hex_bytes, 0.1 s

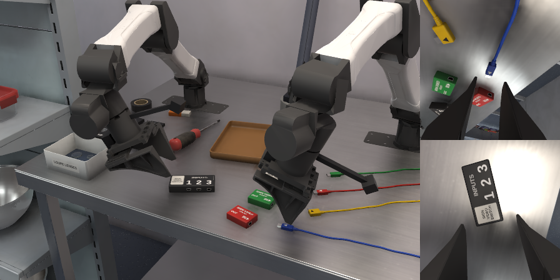R -101 486 847, 41 91 -3, -9 1 -100, 65. L 131 508 695, -36 92 16, -32 4 -95, 33. Camera 548, -2 46 89, 100 3 0

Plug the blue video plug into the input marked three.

7E57D18A88478157E021583E7DA86882A8068348ED
